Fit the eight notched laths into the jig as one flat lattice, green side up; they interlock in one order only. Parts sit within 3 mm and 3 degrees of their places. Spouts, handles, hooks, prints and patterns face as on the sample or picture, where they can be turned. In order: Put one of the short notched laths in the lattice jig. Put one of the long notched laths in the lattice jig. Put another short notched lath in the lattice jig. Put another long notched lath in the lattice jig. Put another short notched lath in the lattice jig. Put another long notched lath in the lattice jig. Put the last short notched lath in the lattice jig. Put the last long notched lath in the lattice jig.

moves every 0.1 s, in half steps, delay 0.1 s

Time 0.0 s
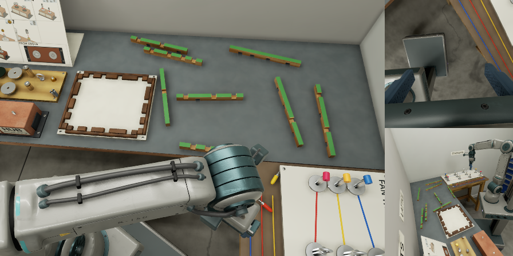C563 R506654276500600500581500442110e421584254

hold
R500496500
R500482500e500484500
R500466500e500466500
R500452500e499454498
R500446500e499454498
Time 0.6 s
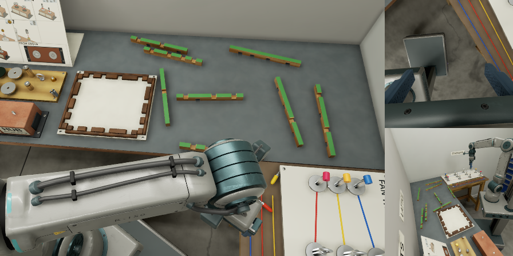C563 R506650276500600500581500442110e421581254

R500446500e499456498
R500454500e500456500
R500460500e500456500
R500458500e501456502
R500456500e500456500
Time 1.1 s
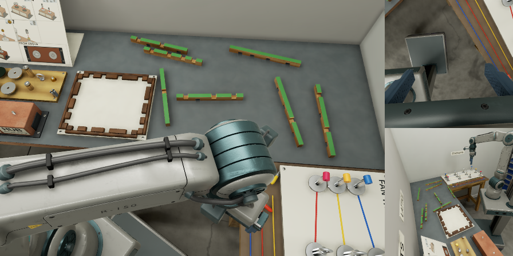C563 R506637276500600500581500442110e421570254

R500462500e501456502
R500478500e502462504
hold
hold
hold
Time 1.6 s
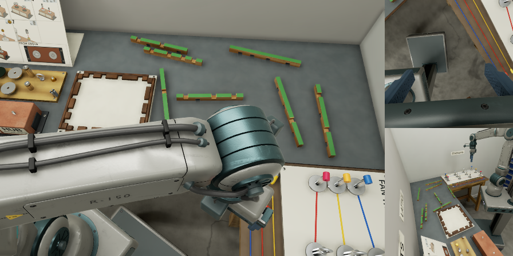C563 R506631276499600500581500442110e421560254

hold
hold
B501500499
B506500492
B515500479
R503500501 B527499462
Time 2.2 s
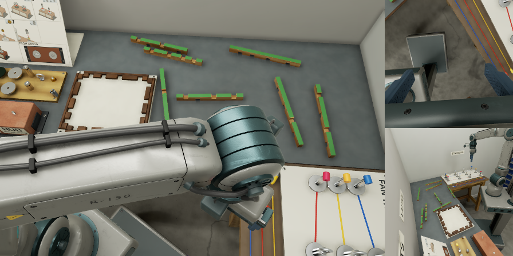C563 R506631276500600500581500442110e422560255

B537498447
R503500501 B546497436
R502500499 B552497429
B556496425
B557496423
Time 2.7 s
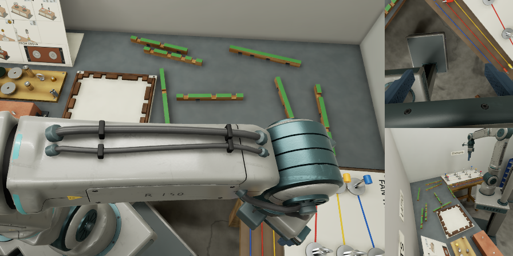C563 R521631271500600500569500428110e434560266

B556496424
B552497430
B546497438
B537498450
B527499464
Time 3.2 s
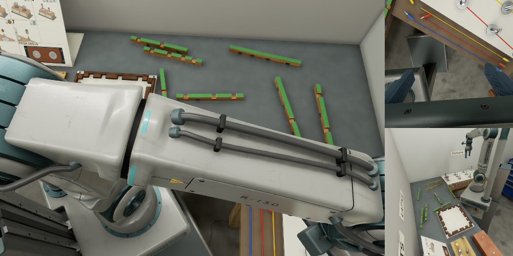C563 R541631261499600500548500413110e456560278

B515499481
B505499496
R496498502 B500499508
B499499520
R501500502 B500499530
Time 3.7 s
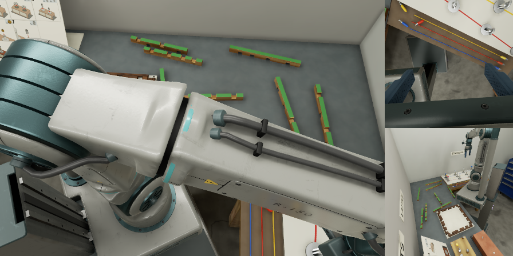C563 R546631258500600500543500410110e462560281

B500499541
R501500502 B501499550
B501499559
B501499567
R501500502 B500499574
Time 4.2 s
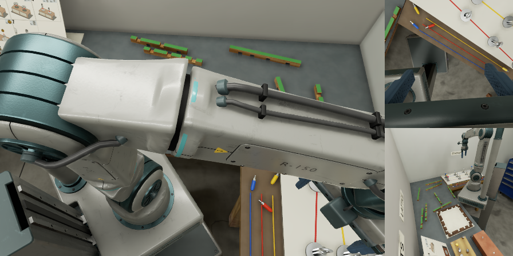C563 R549631273500600500556500417110e463560283

B500499579
B501499583
B501499585
B501499587
B501499588
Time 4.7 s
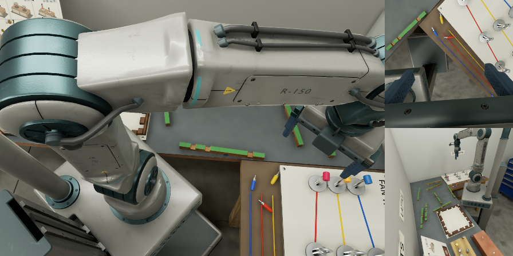C563 R549631302500600500576500435110e463560288

B502499586
B502499583
B501499579
B501499573
B501499566
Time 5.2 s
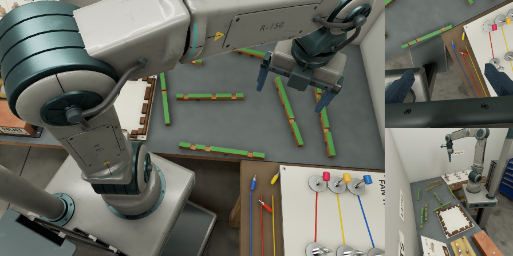C563 R539631334500600500593500463110e462560293

B501499557
B501499549
B501499538
R501500497 B501499528
B501499517
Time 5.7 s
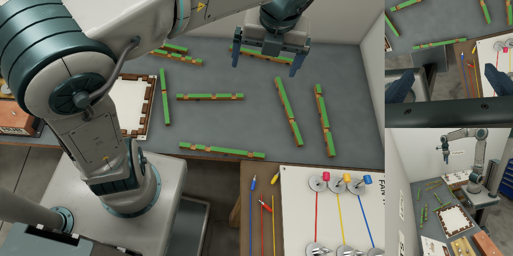C563 R530631348500600500598500479110e461560295

hold
hold
hold
R495506509500500500460 B500500500
R490514517500498500460
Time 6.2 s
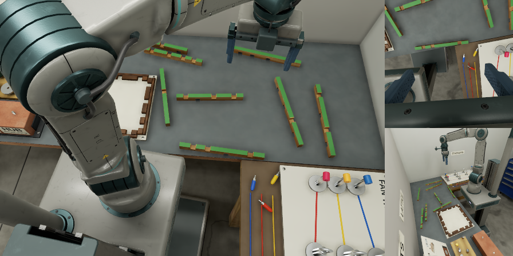C563 R528631351500600500598500482110e460560296

R480530535500492500460
R470544551500486500460
R459558571500474500464
R453568582500464500500
R449574588500458500500
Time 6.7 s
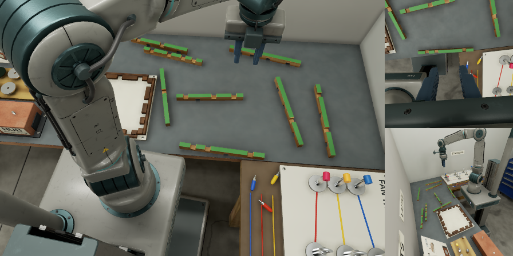C563 R522639361500600500600500491032e459560304

R448576591502454499500
R448576591502454499500
R448576591502454499500
R448576591500454500500
R448576591500454500500
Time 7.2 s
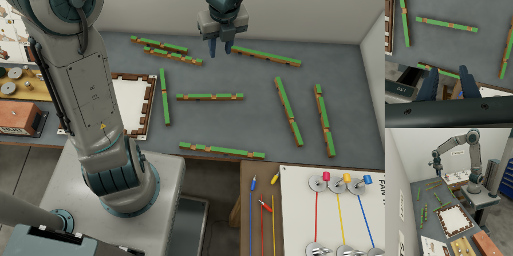C563 R509659383500600500595500530032e451563328

R448576589502454499500
R448576589503454501500
R448574591503454501500
R448574591500454500500e487548580
R447576592502454499500e487552578
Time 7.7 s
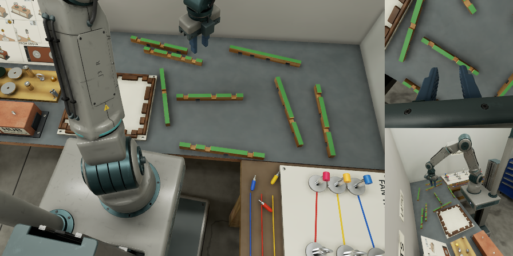C563 R496678405500600500576500565032e448572349

R446576590502454499500
R450576590503454501500
R452576589501456502500
R452576585502462499500
R456574574502470499500
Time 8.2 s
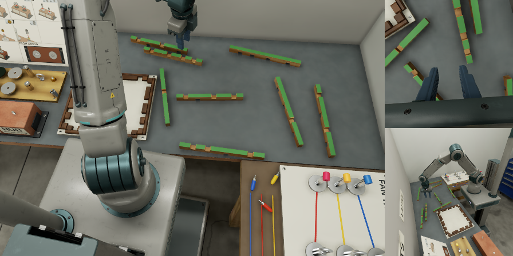C563 R483698428499600499544501590032e446587368

R466566557502480499500
R477556543502490499500e493550538
R487542525e492536526
R492528512e496522515
R499512503501500502500e501508506
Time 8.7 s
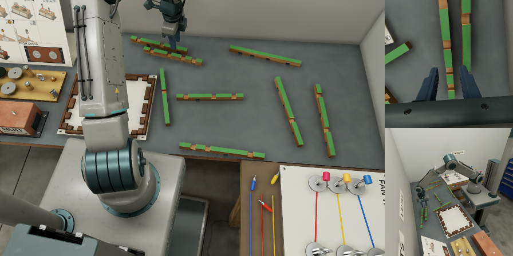C563 R475714442500600500529500596032e445600380

Re501502502
hold
hold
R500512496
R501526493499500498500
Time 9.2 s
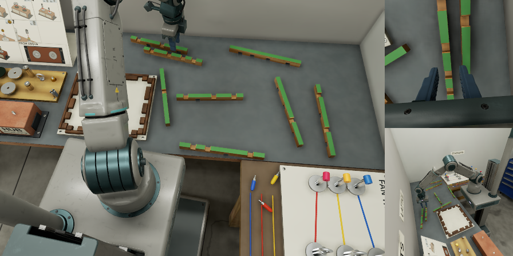C563 R475716442500600500529500596032e445602380

R502542495
R501550497
R500552500
R500550500
R500538500
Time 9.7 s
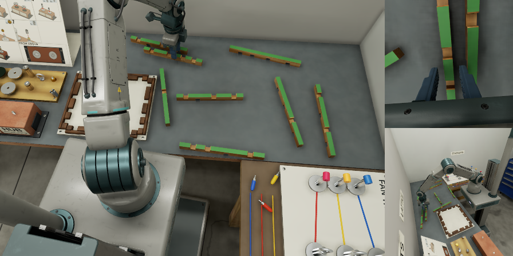C563 R475727441500600500529500596032e445607384

R500526500
R500512500
R500504500
hold
hold
R500500500500500500468
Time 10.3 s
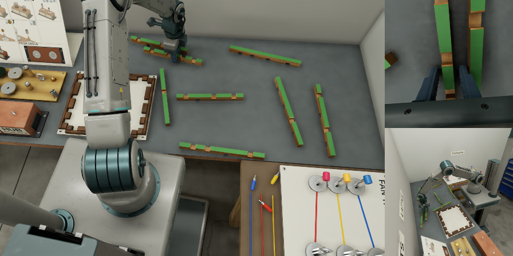C563 R475732441500600500529500596032e446610386

hold
hold
hold
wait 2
R500494500
R500484500
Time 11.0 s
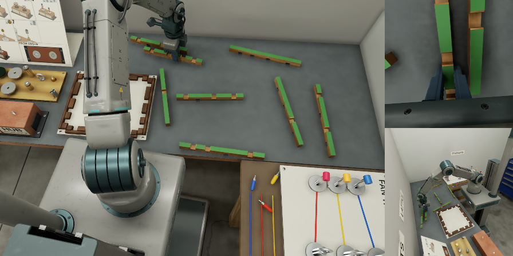C563 R475732441500600500529500596014e446610386

R498462496
R494440492500502500500
R476432476500510500500
R452442451498526501500e452440456
R433460433498540501500e437444451
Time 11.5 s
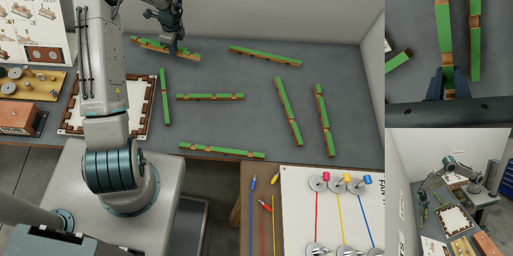C563 R472720438500600500534500594014e444603381

R426476426500550500500
R427490425500554500500
R428496427498556501500
R428500427498556501500
R428500427498556501500e440478454
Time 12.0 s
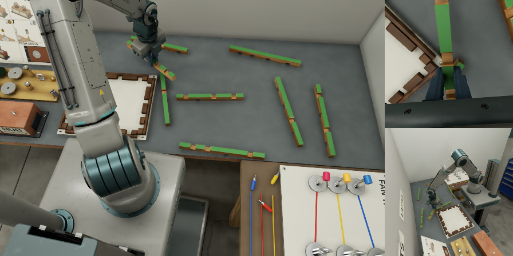C563 R454715419500600500571500570014e429591369

R427500425498556501500
R428500427498556501500
R428502427498556501500
R428504427500556500500
R429508429500554500500e447492449
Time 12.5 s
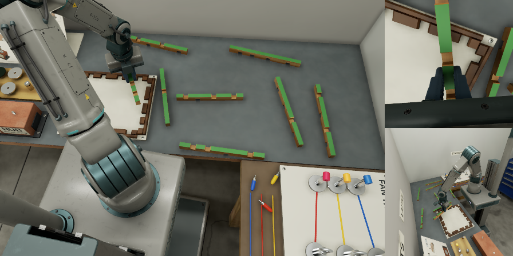C563 R436716401500600499596500527014e416585357

R433512433498550501500
R441520441498540501500
R452528451498526501500
R467530464500514500500
R481528482
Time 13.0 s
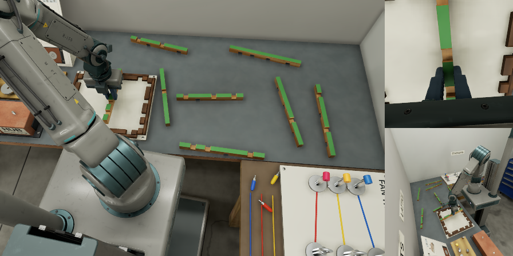C563 R420721385500600499600500492014e404585347

R492518492
R499508498
hold
hold
R500498500
R500494500
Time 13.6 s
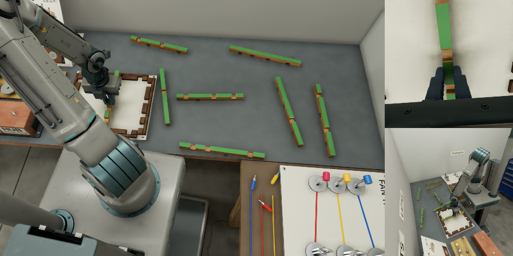C563 R420724384500600499600500492014e404586348

R500490500
R502488499
R505490498
R508492494499502498500
hold
